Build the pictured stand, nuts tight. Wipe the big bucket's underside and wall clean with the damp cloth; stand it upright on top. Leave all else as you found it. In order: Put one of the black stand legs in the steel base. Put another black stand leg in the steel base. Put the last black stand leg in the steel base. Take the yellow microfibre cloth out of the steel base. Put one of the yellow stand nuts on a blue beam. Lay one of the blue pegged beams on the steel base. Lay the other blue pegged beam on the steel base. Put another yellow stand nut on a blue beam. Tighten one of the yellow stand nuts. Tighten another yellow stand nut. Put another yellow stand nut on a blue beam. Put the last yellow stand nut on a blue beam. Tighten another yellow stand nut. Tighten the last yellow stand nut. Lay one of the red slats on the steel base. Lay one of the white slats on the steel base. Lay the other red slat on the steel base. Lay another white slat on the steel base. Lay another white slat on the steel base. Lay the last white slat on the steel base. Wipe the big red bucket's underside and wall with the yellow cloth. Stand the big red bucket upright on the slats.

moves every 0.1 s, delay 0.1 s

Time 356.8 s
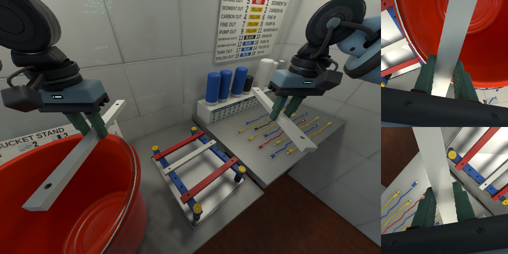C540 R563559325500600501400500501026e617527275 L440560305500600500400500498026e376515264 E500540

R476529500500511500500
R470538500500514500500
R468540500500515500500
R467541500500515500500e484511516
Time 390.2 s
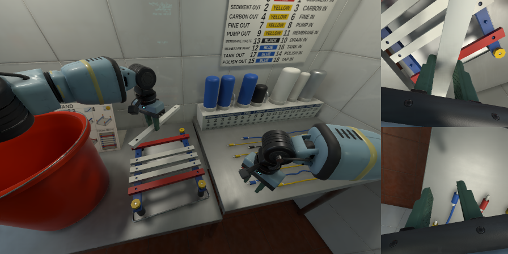C540 R556623306499600501440499580037e624550273 L458595353500600499410500544025e409532295 E500540

L503509503501481500500
L504510502501482500500
L503510502500482500500
L503509503500482499500
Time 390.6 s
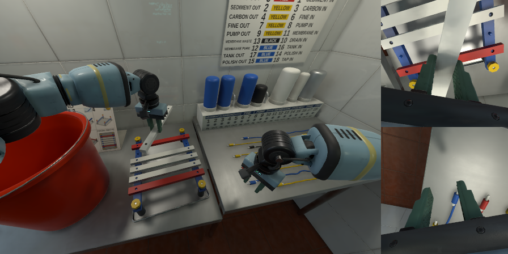C540 R556623306500600501440499580037e624550273 L460600354499600500401499517025e412533296 E500540

L503510503500482499500
L503510502500481500500
L503509502500481500500e506500502
L503509503500482500500
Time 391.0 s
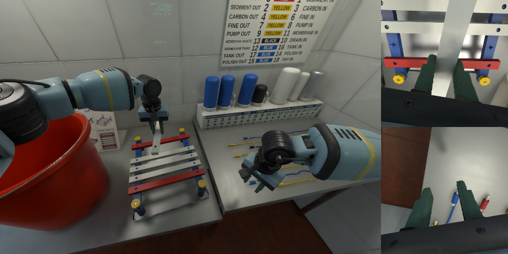C540 R556623306499600501440499580037e624550273 L461604356500600499401500488025e413536297 E500540

L503509503500482500500
L503509503500482500500
L503510502500482500500
L503510502501482500500
